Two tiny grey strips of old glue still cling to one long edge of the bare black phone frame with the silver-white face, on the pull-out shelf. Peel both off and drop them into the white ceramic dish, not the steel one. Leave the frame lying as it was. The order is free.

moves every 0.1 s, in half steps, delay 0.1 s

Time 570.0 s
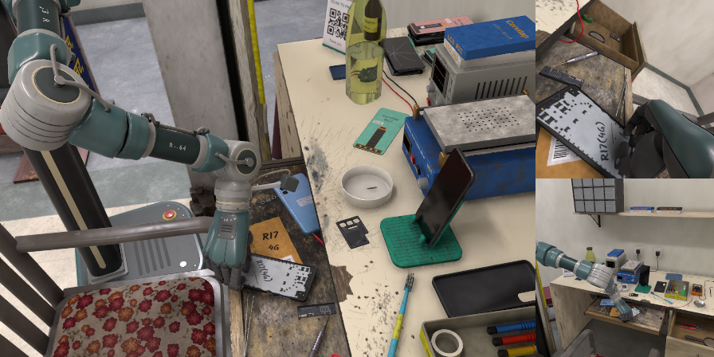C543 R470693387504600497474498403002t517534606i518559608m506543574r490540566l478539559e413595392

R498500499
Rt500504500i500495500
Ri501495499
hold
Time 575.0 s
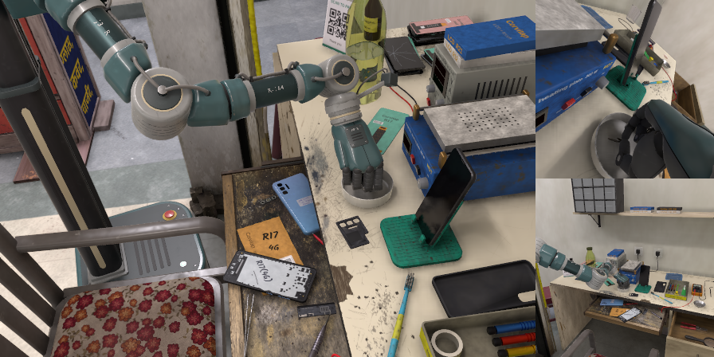C543 R530677423505600499526498403000t517538606i519552608m506544569r490541560l479540555e443618421

Rt500497500i500503500
Rt500492500i499509500m500500502r500500502l500500502
Rt500488500i498514500m500499503r500499503
Rt500489501i498514500m500499504r500498503
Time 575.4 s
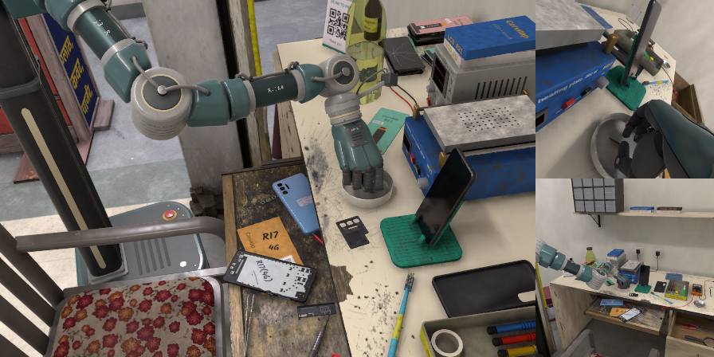C543 R530677423505600499526498403003t517533606i519558608m506544570r490541561l479540556e443618421

Rt500493500r500499503l500500502
Rm500500502
R497492501
R497480501r500501501l500499501
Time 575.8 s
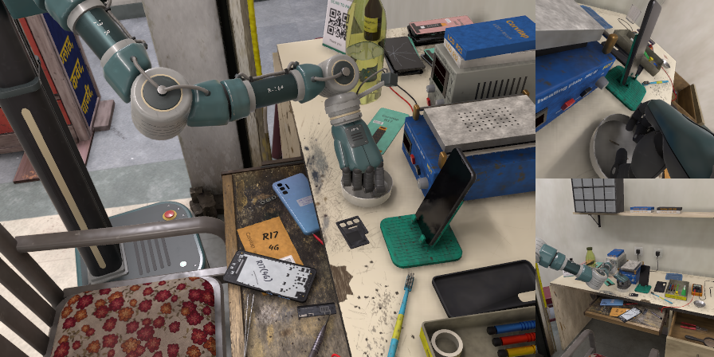C543 R530676423505600499526498403017t517524606i517570608m506543573r491540565l479540558e443618421

R496464498m500500501
R488446493
R478438486
R464438476
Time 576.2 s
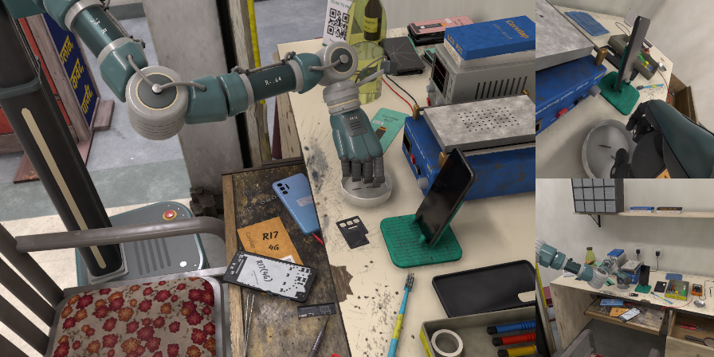C543 R529668422505600498526497403018t517524606i517570608m506543574r491540566l478539559e443615418

R457444469
R450452464502502501500
R451462466
R462474473
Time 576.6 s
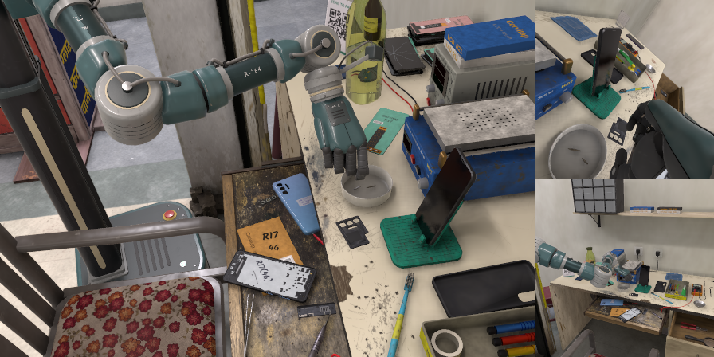C543 R520657416505600499525498403018t517524606i517570608m506543574r491540566l478539559e436608408

R475482483
R488492493
hold
R497498501
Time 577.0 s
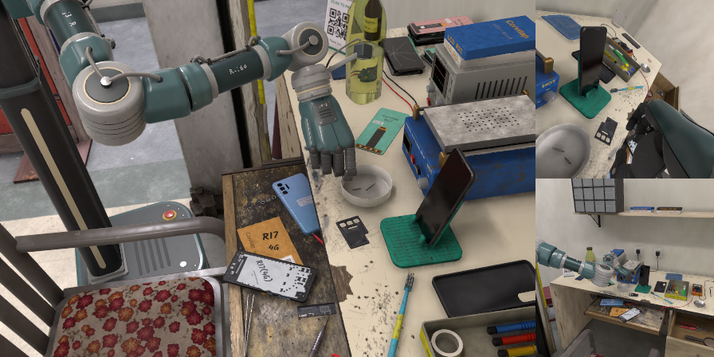C543 R516654412505600499525498403018t517524606i517570608m506543574r491540566l478539559e432603402

hold
hold
hold
hold
